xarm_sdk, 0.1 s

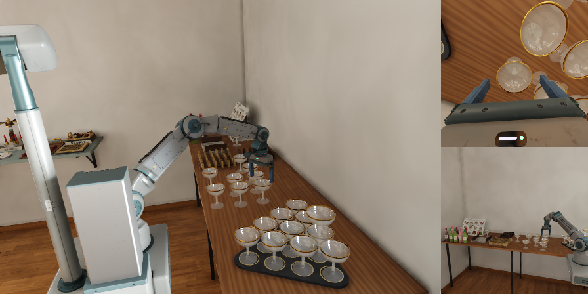R 387 -593 134, 3 -3 -100, 83 55 1, 110. Base. Camera -855 -195 729, 94 -15 -31, -18 -98 -6
arm.set_servo_cartesian([387.1, -593.2, 134.2, 179.6, 2.6, 123.4])
arm.set_gripper_position(847)
base.move(0.0, 0.0, 0.0)

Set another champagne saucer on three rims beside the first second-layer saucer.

arm.set_servo_cartesian([387.6, -593.7, 130.6, 179.6, 2.6, 123.4])
